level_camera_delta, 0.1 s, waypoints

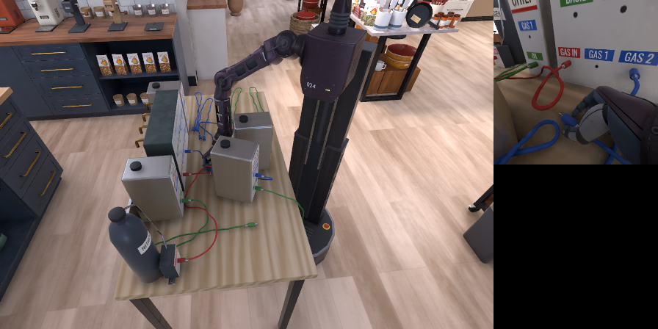R -182 959 908, 12 75 -65, -97 -3 -22, 12, tips 15 23 105, 13 58 105, 5 37 62, -8 34 56, -18 32 50. Base. Camera 1830, 0 71 70, 100 0 0

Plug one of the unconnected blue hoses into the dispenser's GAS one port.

R500504500501500500488t497505500i500494500m500500499r500500499l500501500 B500500500
